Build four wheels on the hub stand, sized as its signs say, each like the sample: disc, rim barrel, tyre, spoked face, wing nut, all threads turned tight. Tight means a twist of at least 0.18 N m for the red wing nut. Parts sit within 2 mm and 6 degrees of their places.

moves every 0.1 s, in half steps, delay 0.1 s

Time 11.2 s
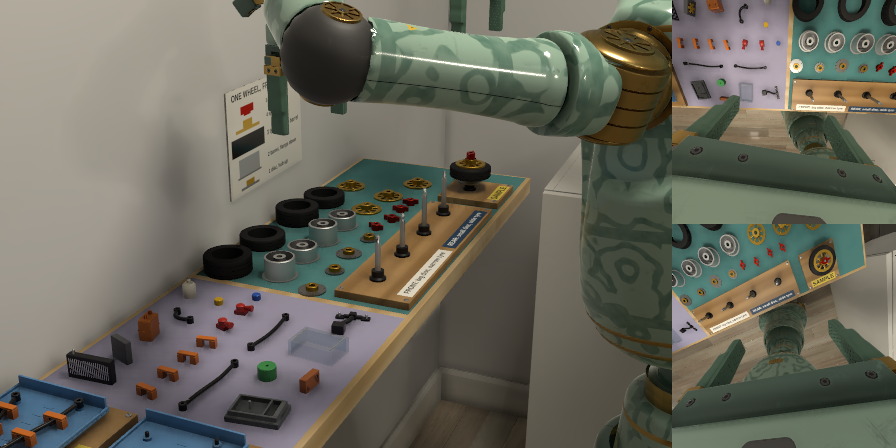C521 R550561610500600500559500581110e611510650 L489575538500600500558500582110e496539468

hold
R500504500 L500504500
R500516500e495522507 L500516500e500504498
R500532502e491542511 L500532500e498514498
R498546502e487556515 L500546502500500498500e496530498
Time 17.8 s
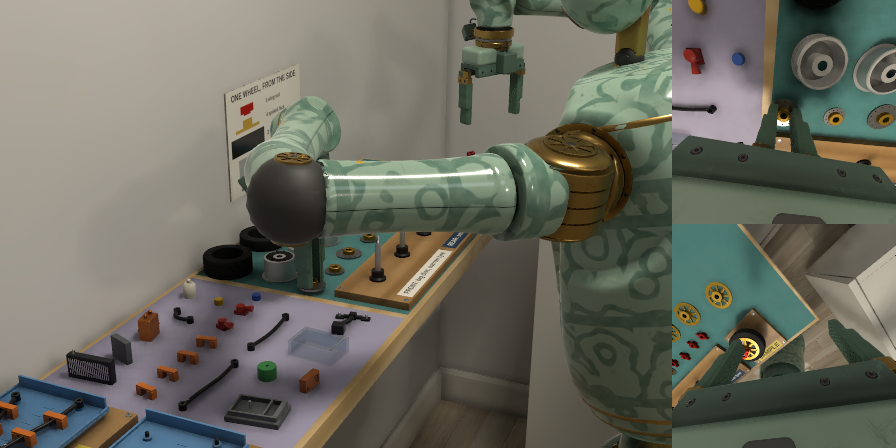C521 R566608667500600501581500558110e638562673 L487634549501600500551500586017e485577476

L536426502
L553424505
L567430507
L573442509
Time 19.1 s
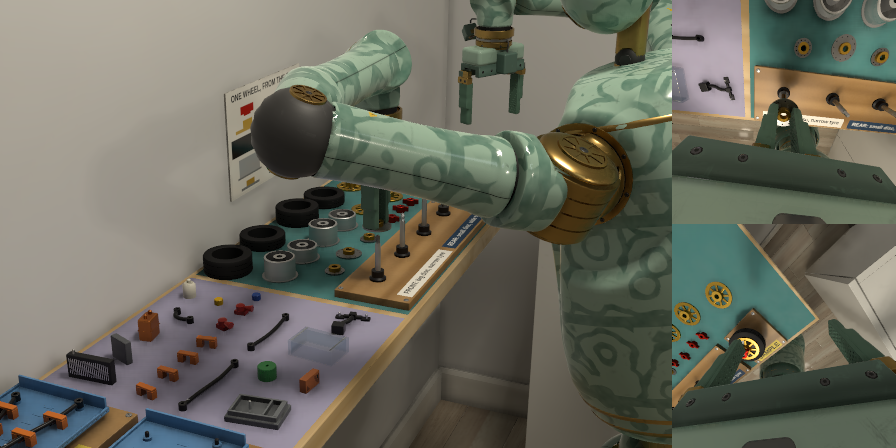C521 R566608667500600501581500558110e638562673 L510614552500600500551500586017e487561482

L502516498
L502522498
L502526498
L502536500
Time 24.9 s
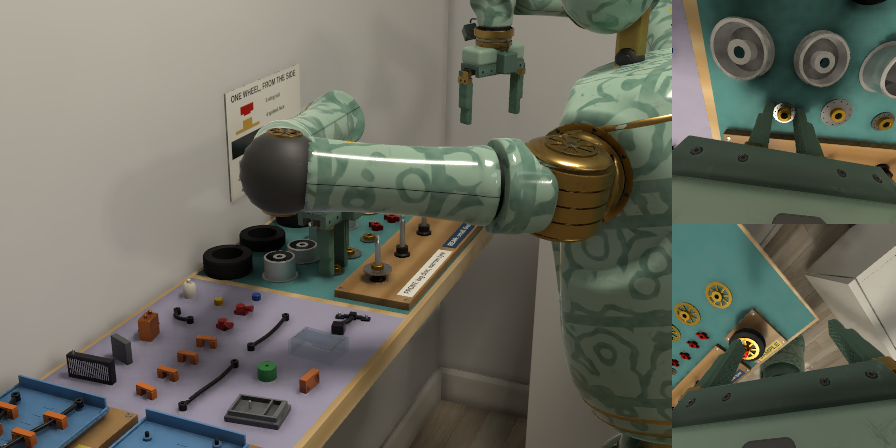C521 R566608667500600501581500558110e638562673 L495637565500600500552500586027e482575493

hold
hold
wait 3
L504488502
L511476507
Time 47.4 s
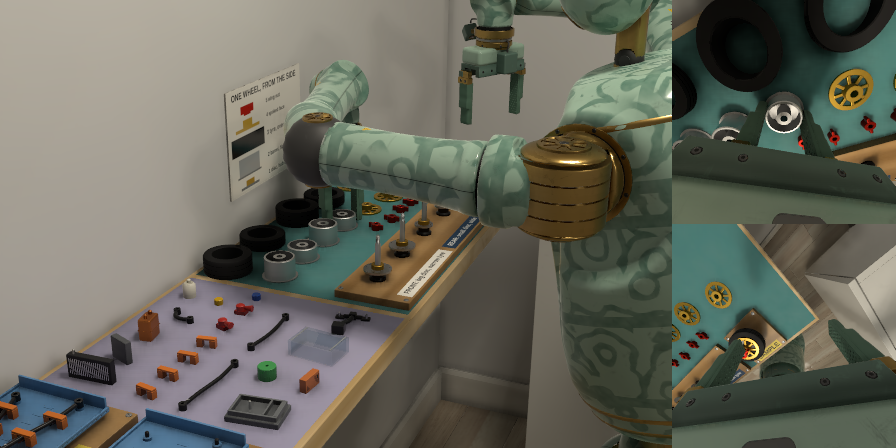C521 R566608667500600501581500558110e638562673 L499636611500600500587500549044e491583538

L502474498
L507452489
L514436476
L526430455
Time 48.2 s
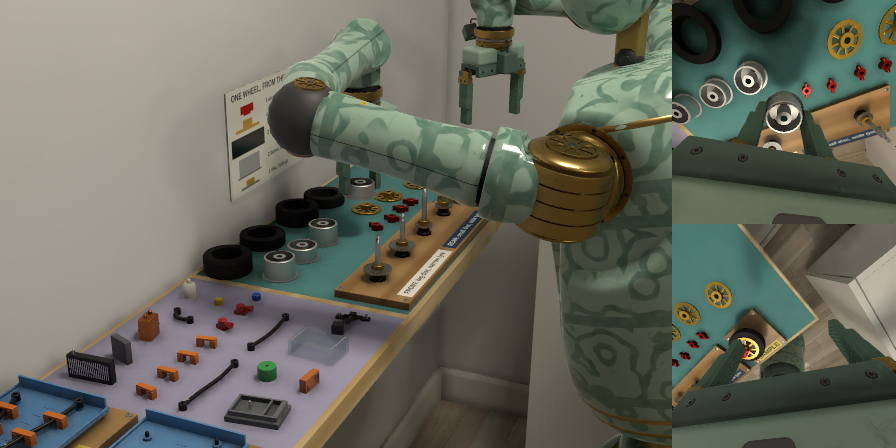C521 R566608667500600500581500558110e638562673 L507617596500600501587500549044e488569527

L551482410
L548486415
L543488425
L531494445
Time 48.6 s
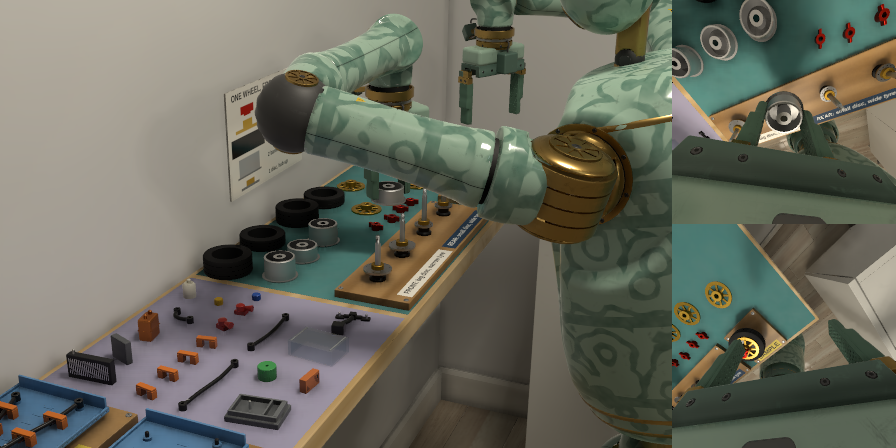C521 R566608667500600500581500558110e638562673 L517614579499600501587500549044e485564514

L521500466
L510502483
hold
hold
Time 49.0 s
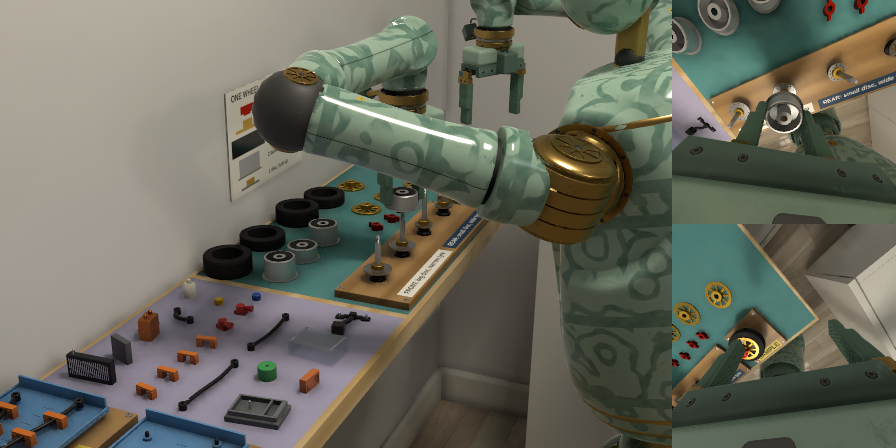C521 R566608667500600501581500558110e638562673 L520613572500600500587500549044e485562509

hold
L500506500
L500512502
L502518502
L502524500
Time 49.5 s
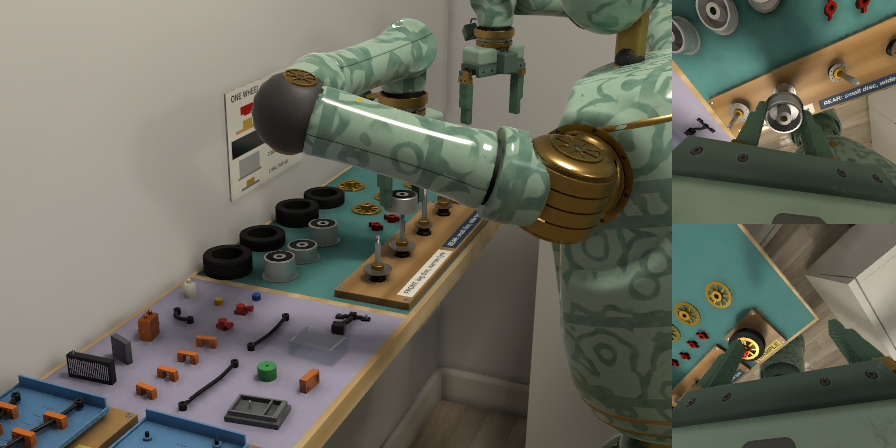C521 R566608667500600501581500558110e638562673 L520615573500600500587500549044e484563509

L502532500
L500536500
L500536500e494534505
L500536500
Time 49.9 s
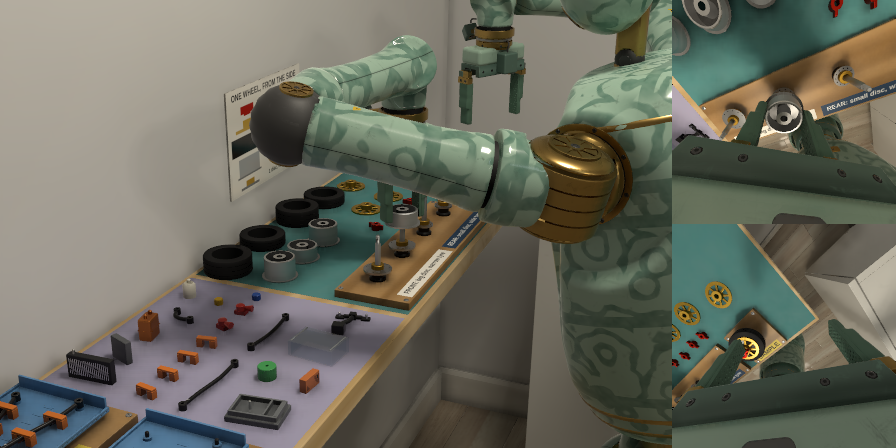C521 R566608667500600501581500558110e638562673 L520621573500600500587500549044e484567510

L500526500
L500516500
hold
hold
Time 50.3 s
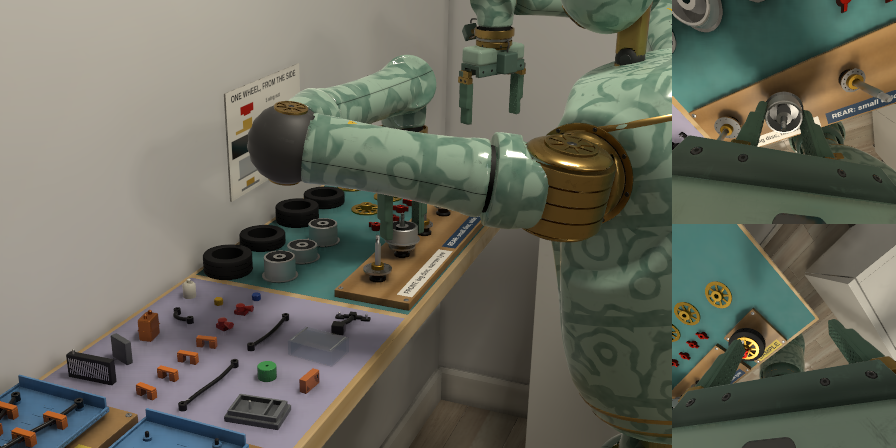C521 R566608667500600501581500558110e638562673 L521627573500600500587500549044e483573510

L500502500500500500511
hold
hold
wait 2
L500500500
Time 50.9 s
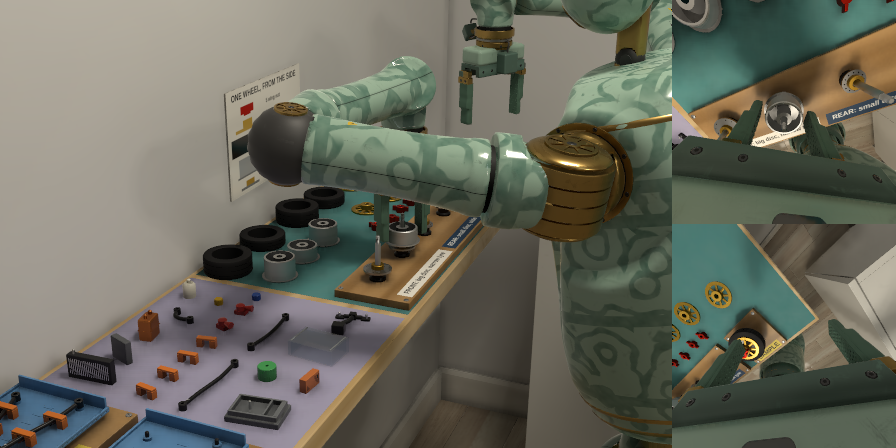C521 R566608667500600501581500558110e638562673 L520627573500600500587500549055e483573510

L502496500
L502486500
L498474500
L492452501
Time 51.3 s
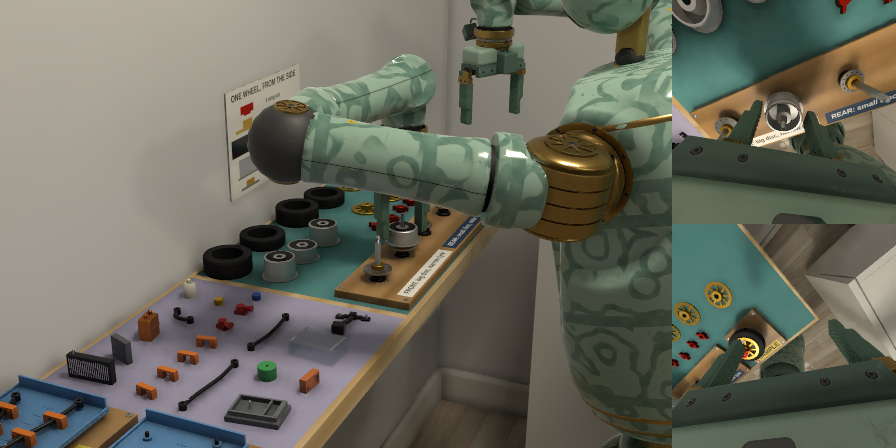C521 R566608667500600501581500558110e638562673 L520626573500600500587500549055e483572510

L482438502
L462440504
L442456506
L423482510
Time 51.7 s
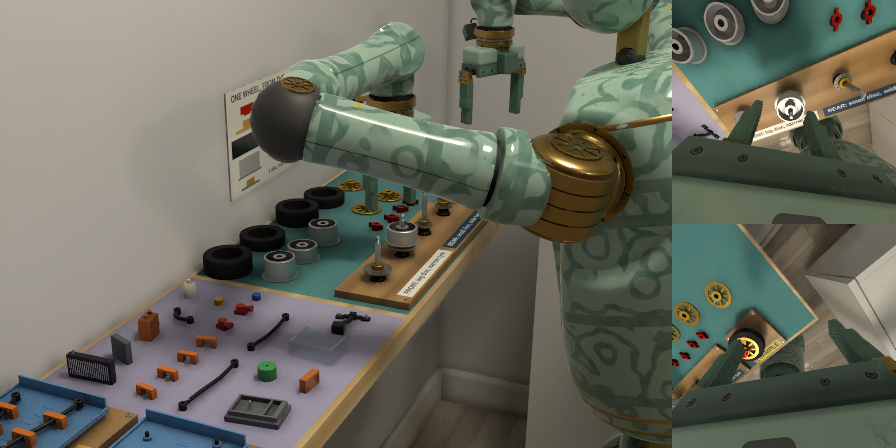C521 R566608667500600501581500558110e638562673 L514614574500600500587500549055e484565508

L411508513e493528489
L405526514e489546489
L407536514
L417544511
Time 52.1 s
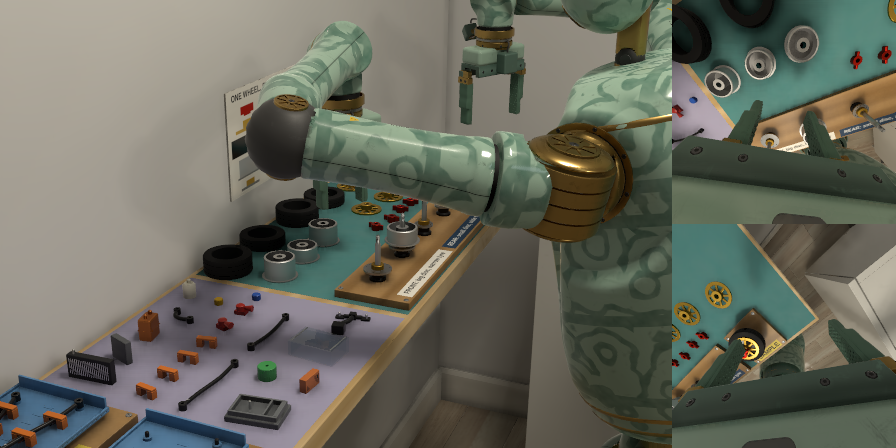C521 R566608667500600501581500558110e638562673 L496616576501600500587500549055e483569505

L433544509
L456538504
L478528502
L492514501
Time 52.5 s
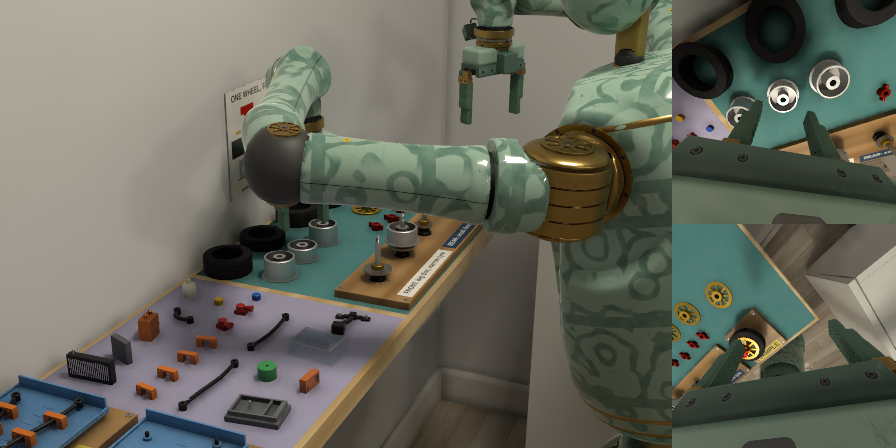C521 R566608667500600501581500558110e638562673 L483625578500600499587500549055e482577505

L500504500
hold
hold
L502508500
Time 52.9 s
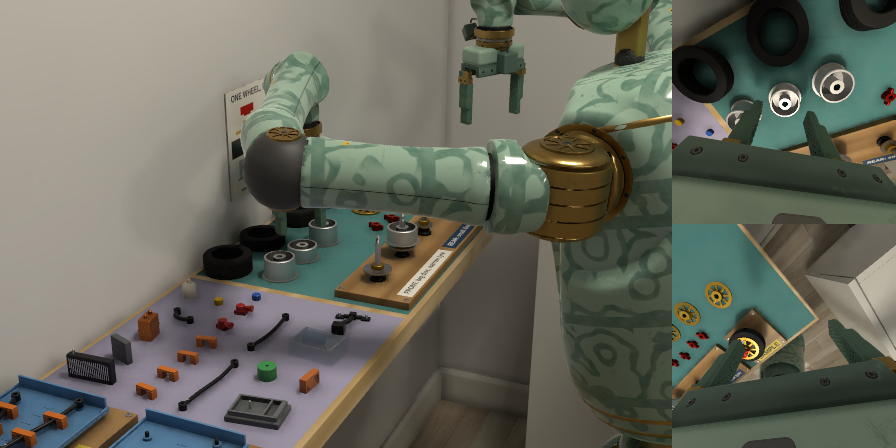C521 R566608667500600501581500558110e638562673 L483626578500600500587500549055e482579505

L502518502
L502534502
L502542500
L502536500
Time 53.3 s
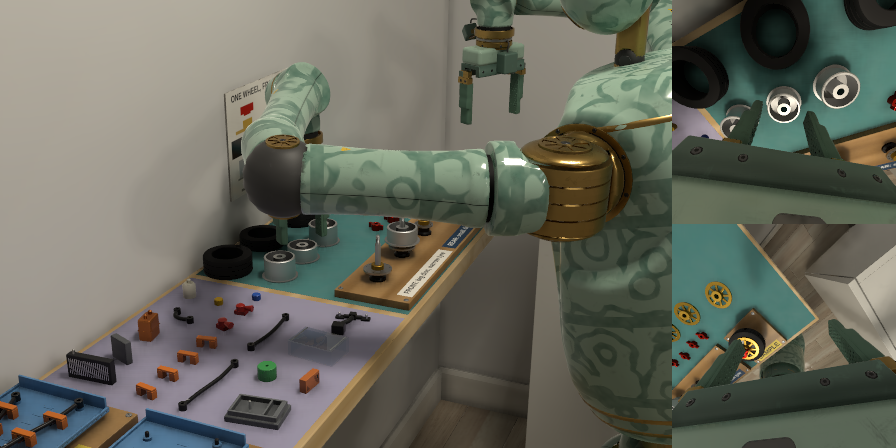C521 R566608667500600501581500558110e638562673 L483633578500600500587500549055e481582505

L500522500
L500510500
hold
hold
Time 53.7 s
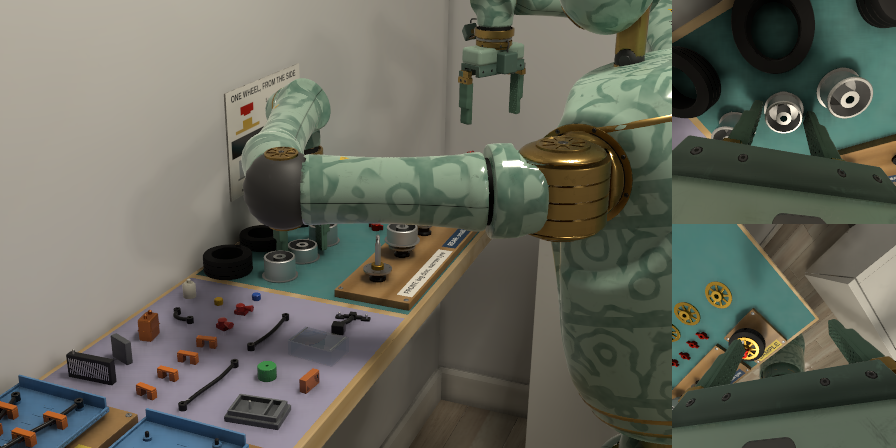C521 R566608667500600501581500558110e638562673 L483636578500600500587500549055e481584505

L502500498500500500481
hold
hold
hold
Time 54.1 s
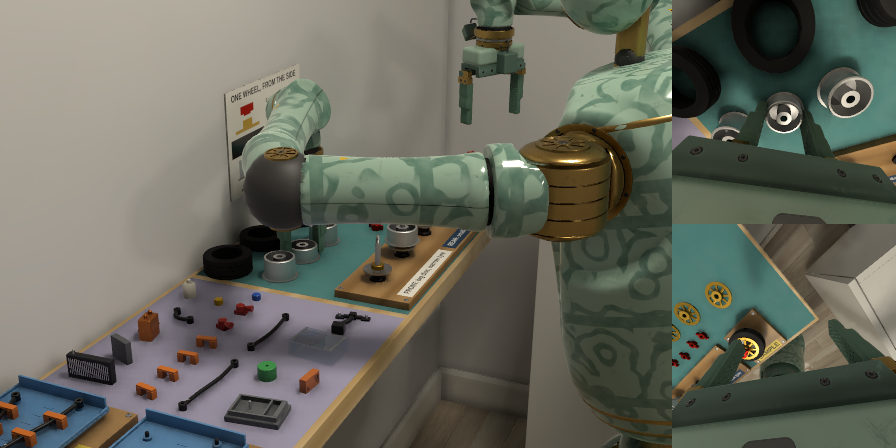C521 R566608667500600501581500558110e638562673 L483636578500600500587500549044e481585505

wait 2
L502486498
L507472493
L520450480
L537434464
L551430449
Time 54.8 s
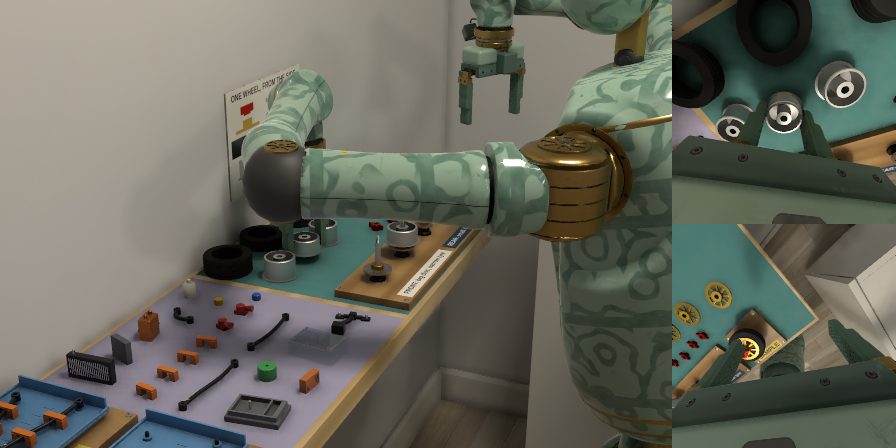C521 R566608667500600501581500558110e638562673 L485631576500600500587500549044e481581503

L564434437
L569442429
L573448426e510464445
L569460431
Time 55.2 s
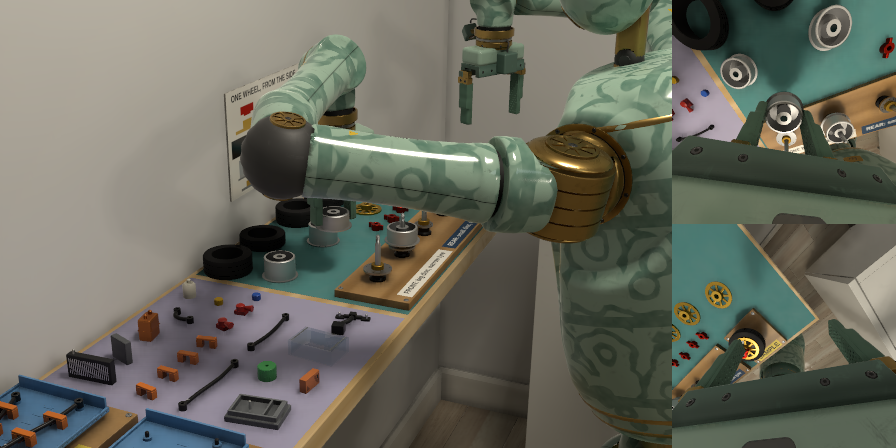C521 R566608667500600500581500558110e638562673 L497617565499600500587500549044e483570493

L562474437
L542496456
L524512475
L509512491500502500500
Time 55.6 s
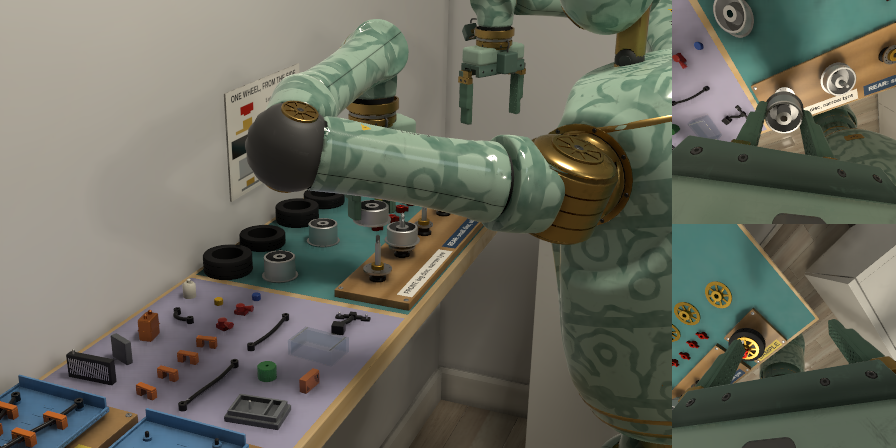C521 R566608667500600501581500558110e638562673 L509611552500600500587500549044e485566484

hold
L502498500500500500500
hold
L500500500
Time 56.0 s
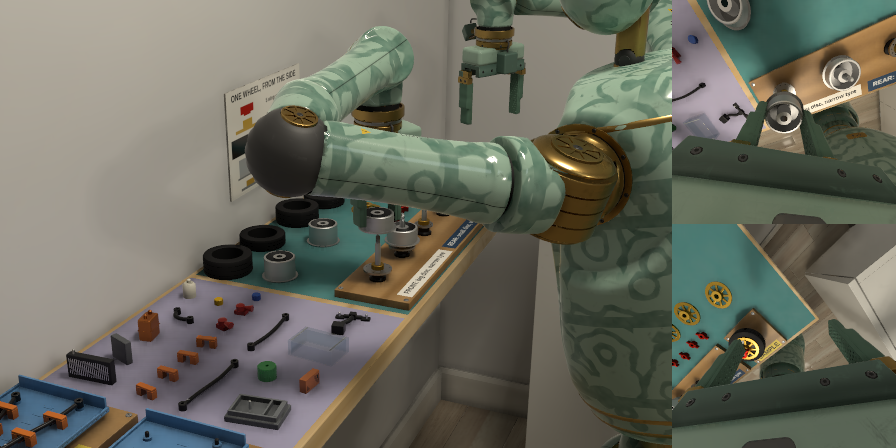C521 R566608667500600501581500558110e638562673 L510613551500600500587500549044e485567483

L502506500
L502512500
L502518500
L502524500
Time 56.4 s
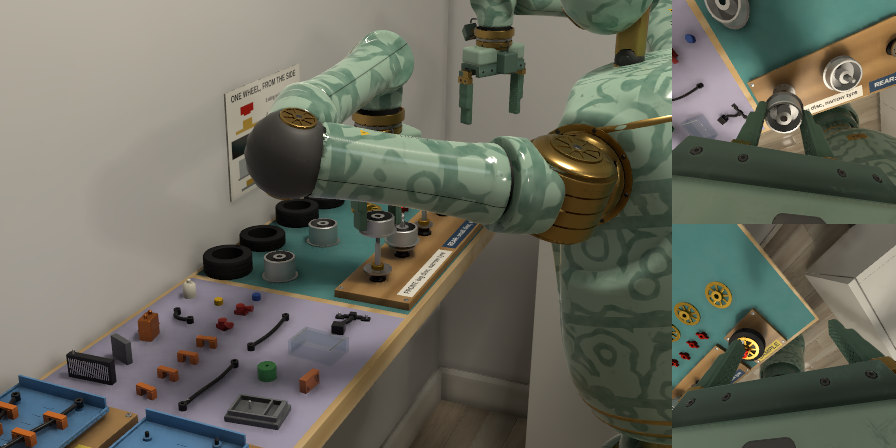C521 R566608667500600501581500558110e638562673 L510615551500600500587500549044e485568484

L500530500
L500536498
L500538498
L500536500
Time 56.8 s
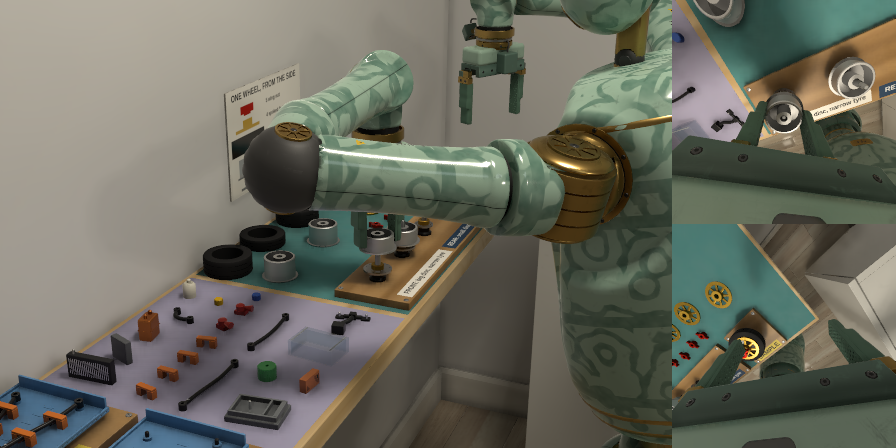C521 R566608667500600501581500558110e638562673 L510623551500600500587500548044e484573483

L502524500
L500516500
hold
hold
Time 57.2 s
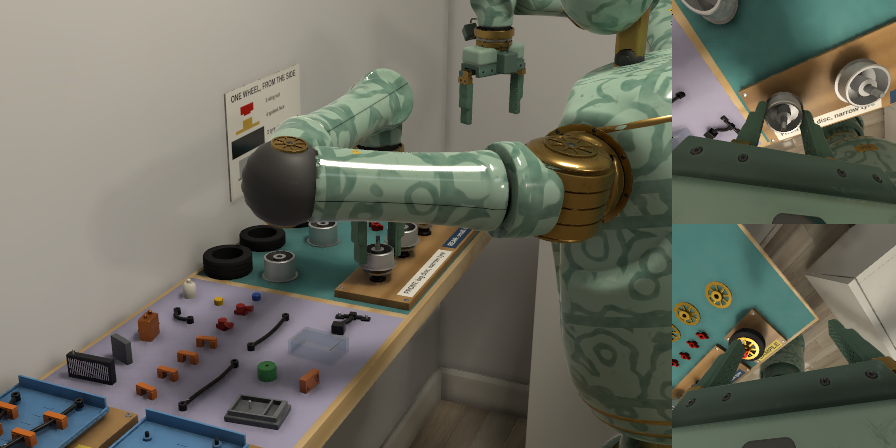C521 R566608667500600501581500558110e638562673 L510627551500600500588500548044e483575484

hold
L500500500500500500511
hold
hold
hold
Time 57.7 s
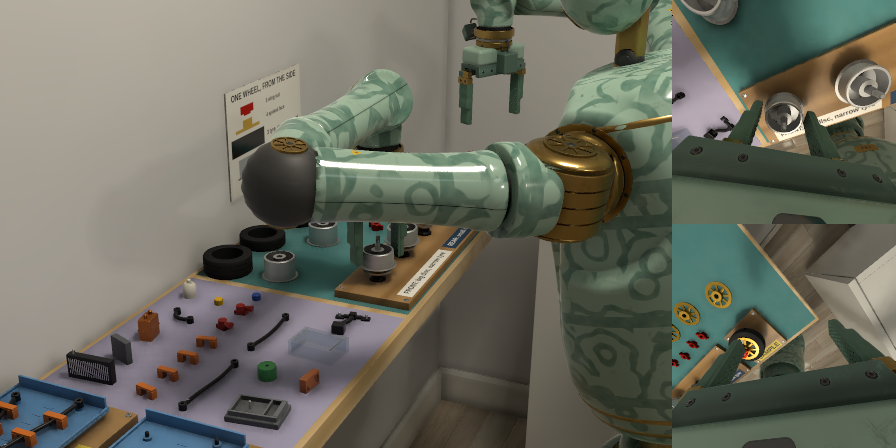C521 R566608667500600501581500558110e638562673 L510627552500600500588500548055e483575484

L502494498
L502484498
L496464500
L488444503
L475436509
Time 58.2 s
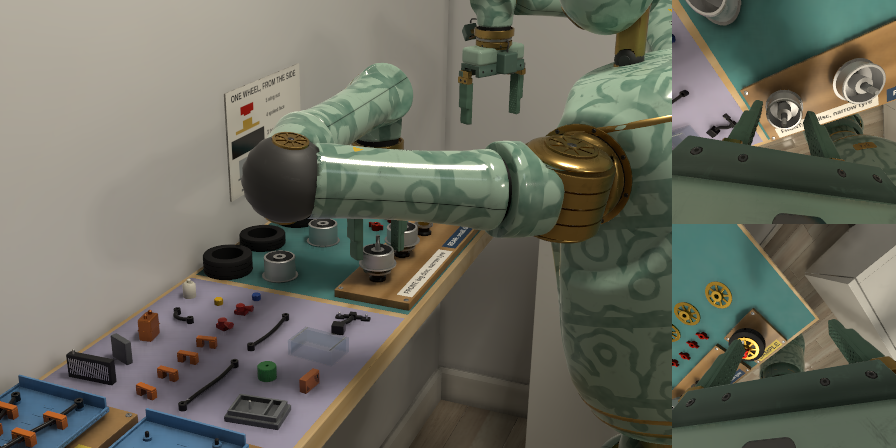C521 R566608667500600501581500558110e638562673 L510624551500600500587500548055e484573483

L457444512
L438468518
L420496524
L412518527500500500500
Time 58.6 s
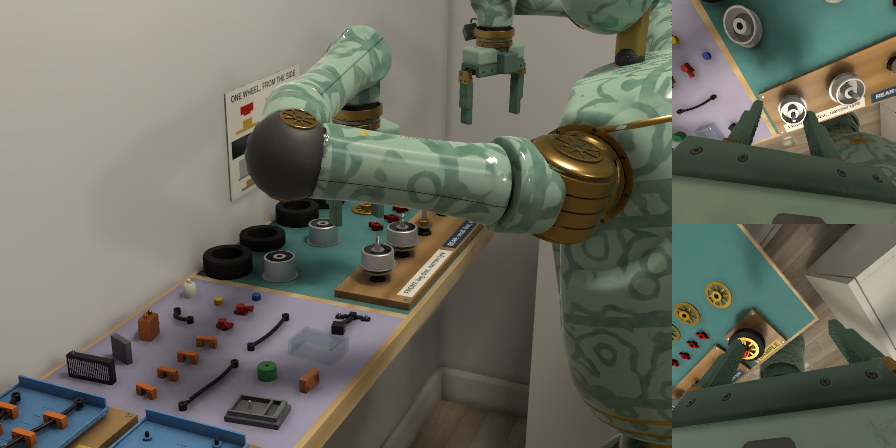C521 R566608667500600501581500558110e638562673 L501613554500600500587500549055e485568483

L410532527e490540521
L418542524
L428546519
L447542515
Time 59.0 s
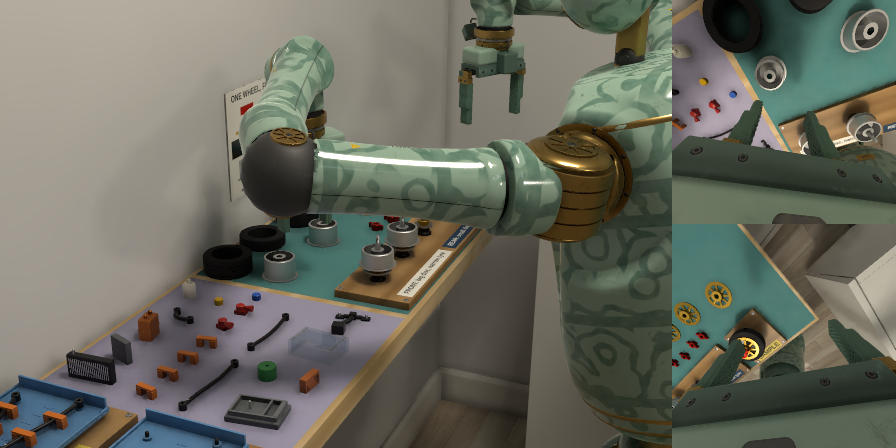C521 R566608667500600501581500558110e638562673 L483619559501600500587499549055e483575487

L471534509
L488522503
hold
hold
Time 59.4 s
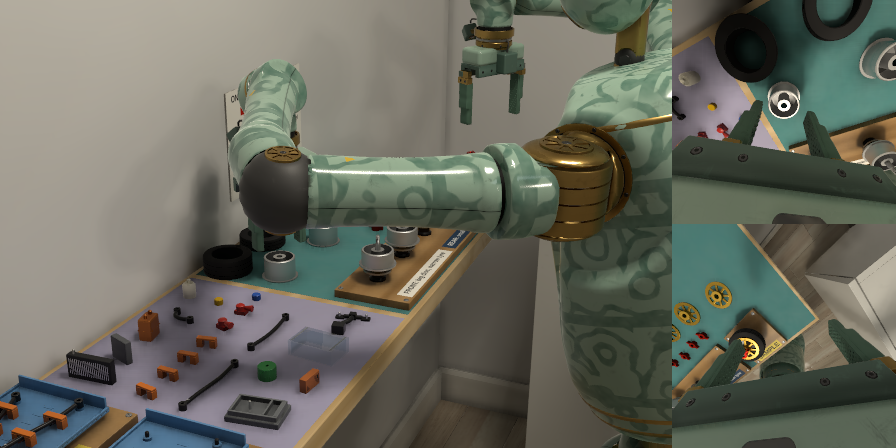C521 R566608667500600501581500558110e638562673 L476626562500600500587500548055e482580489

hold
L502508500
L502516500
L500528500
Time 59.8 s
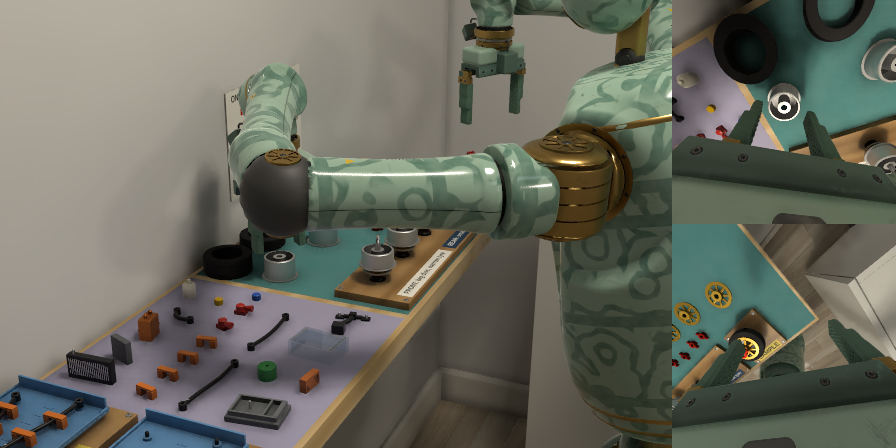C521 R566608667500600501581500558110e638562673 L476627562500600500588500548055e482580489

L500534500
L500530500500498500500
L502520500
L502510500
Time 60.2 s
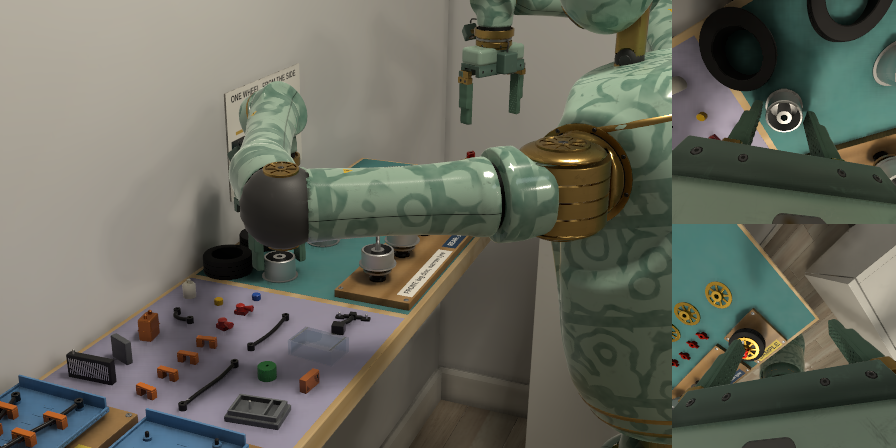C521 R566608667500600501581500558110e638562673 L475634562500600500587500549055e482584489

hold
hold
L500498498500500500481
hold
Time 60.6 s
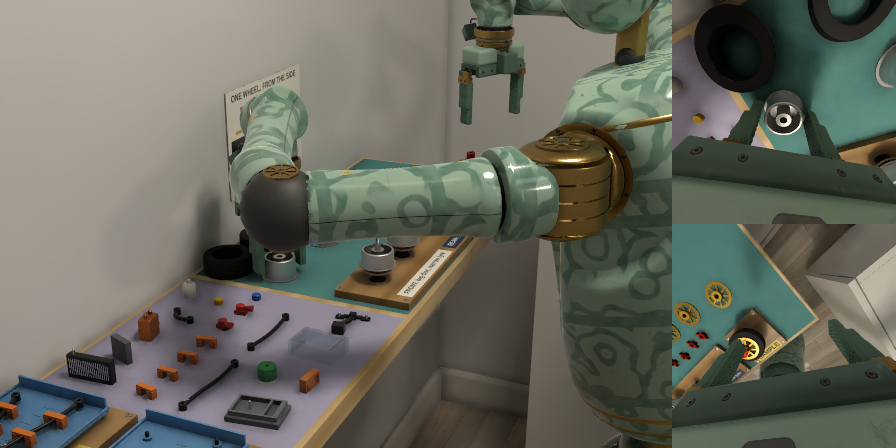C521 R566608667500600501581500558110e638562673 L476634562500600500587500549055e482585489

hold
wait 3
L504488502
L513476507
L534462519
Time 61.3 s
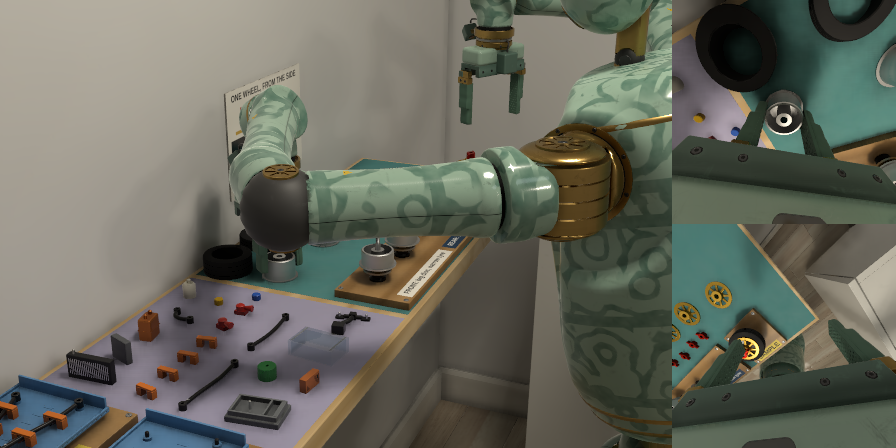C521 R566608667500600501581500558110e638562673 L476634562500600500587500549044e482584489

L555454531
L573450541
L583450548
L590452551
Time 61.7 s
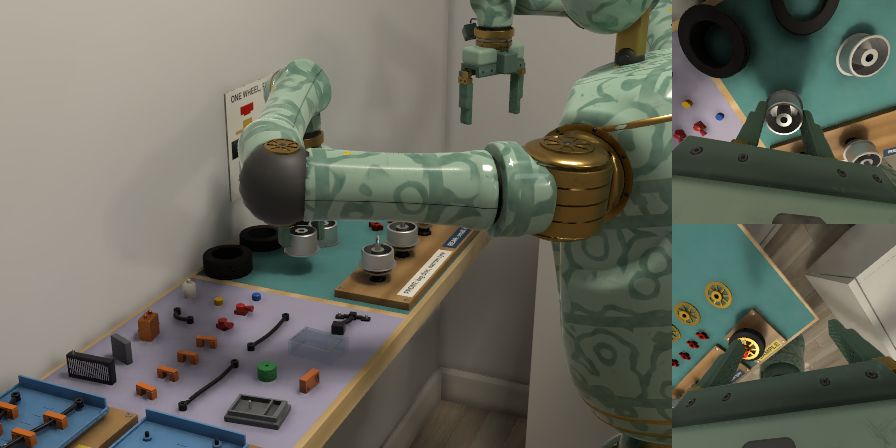C521 R566608667500600501581500558110e638562673 L486625568500600500587500549044e482578495

L592456551
L592456551e513460569
L592456551
L592458551
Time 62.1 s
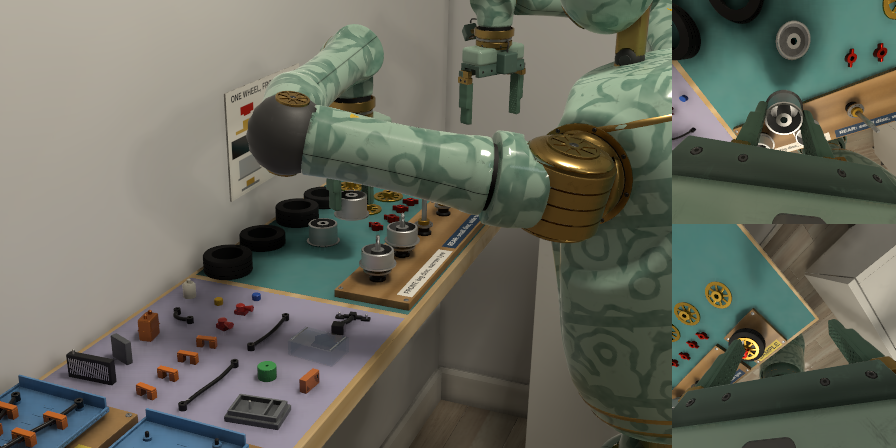C521 R566608667500600501581500558110e638562673 L504616579499600500587501549044e483568509

L590460551
L585472548
L577484542502502498500e531480563
L553502529e519502546
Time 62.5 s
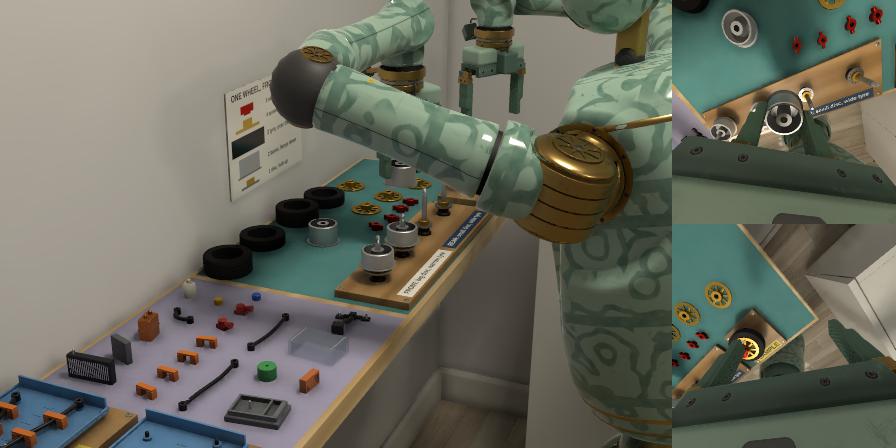C521 R566608667500600501581500558110e638562673 L523608590499600500587501550044e490558525

L528512515
L509512505
L502504500
hold
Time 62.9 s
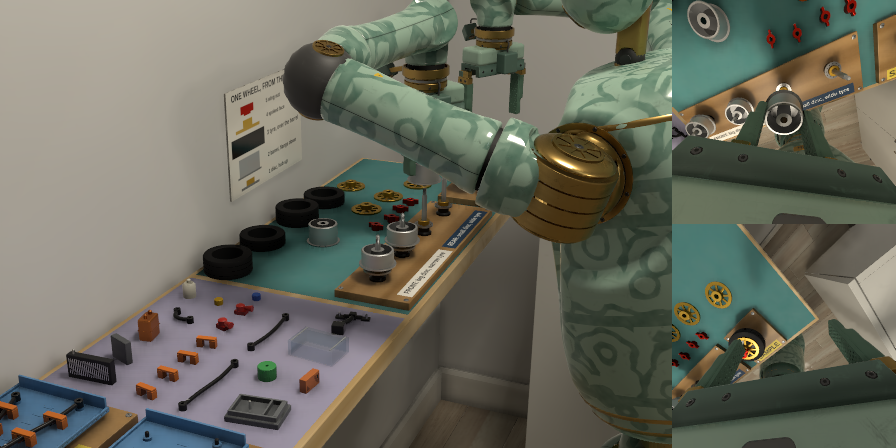C521 R566608667500600501581500558110e638562673 L530610594500600500587500549044e492559531

hold
L500506498
L500514498
L500522498
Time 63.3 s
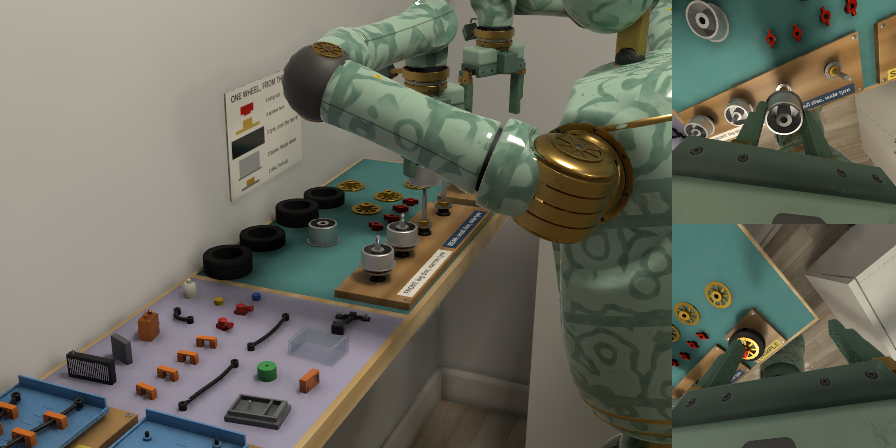C521 R566608667500600501581500558110e638562673 L530611594500600500587499549044e492559531

L500528500
L502536500
L502542500
L498544498500500502500
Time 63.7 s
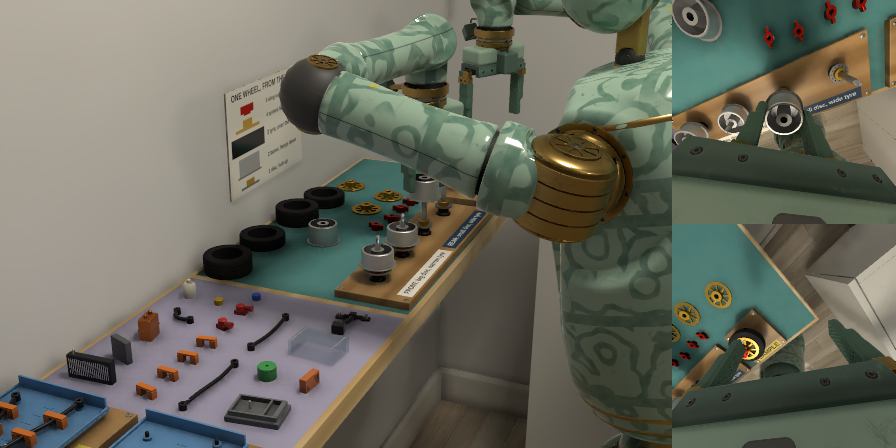C521 R566608667500600501581500558110e638562673 L530617594500600500587499548044e491563532

L498542498
L498530500
L498520500
hold
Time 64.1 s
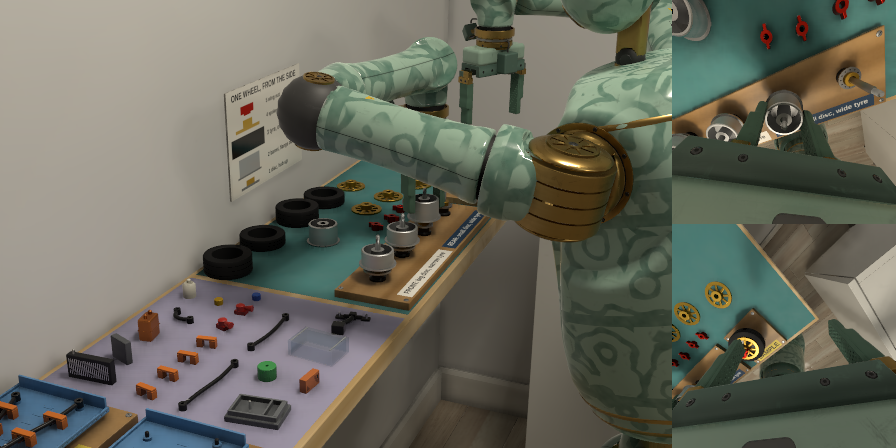C521 R566608667500600501581500558110e638562673 L530625594500600500588500548044e490569533

hold
hold
L498500500500498500511
hold
hold
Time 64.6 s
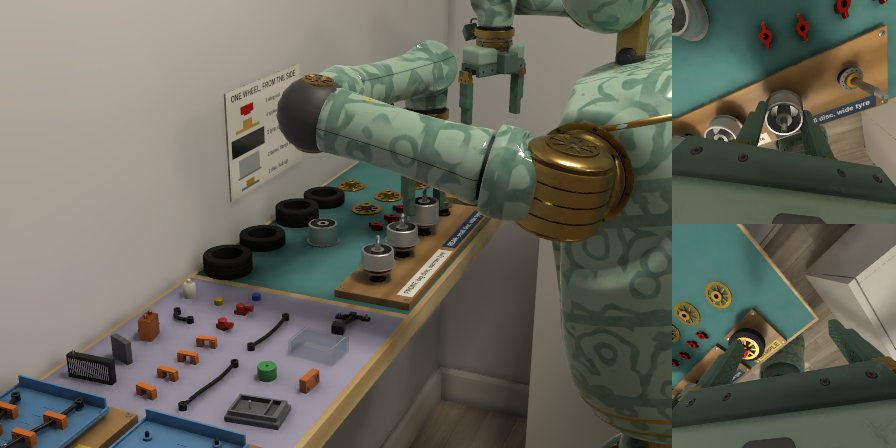C521 R566608667500600501581500558110e638562673 L530626594500600500587500549051e490570533

hold
L502490498
L502478498
L498456498e504478498
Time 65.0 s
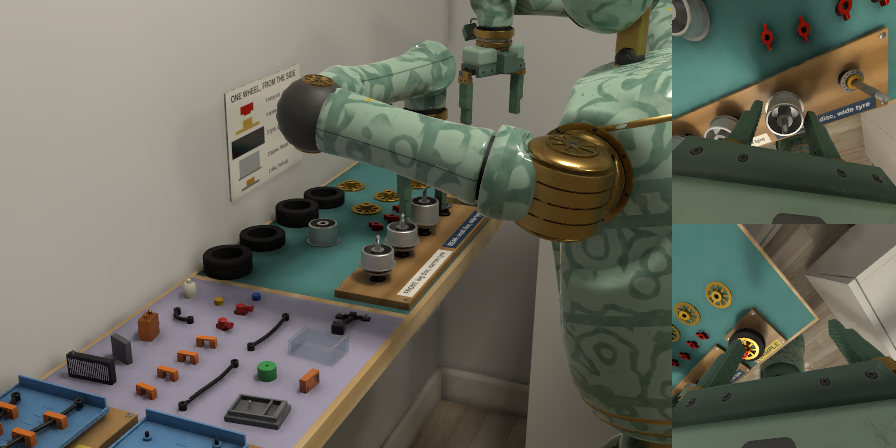C521 R566608667500600501581500558110e638562673 L530625594500600500587500549055e490569532

L490430499
L476424498500502500500
L456432500
L432464501
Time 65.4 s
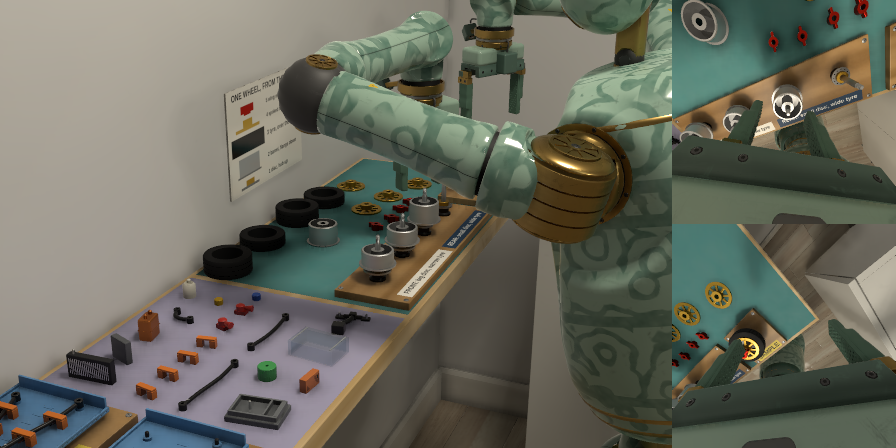C521 R566608667500600501581500558110e638562673 L526611594500600500587500549055e491560529

L412500501
L401530500
L400546502
L406554502
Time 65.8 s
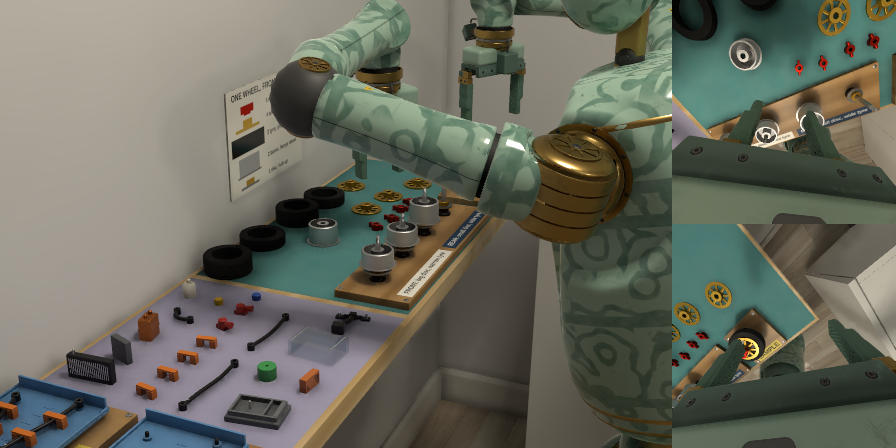C521 R566608667500600501581500558110e638562673 L508613594500600500587500549055e487567524

L416558501e485560487
L438552500
L462542500
L484526500
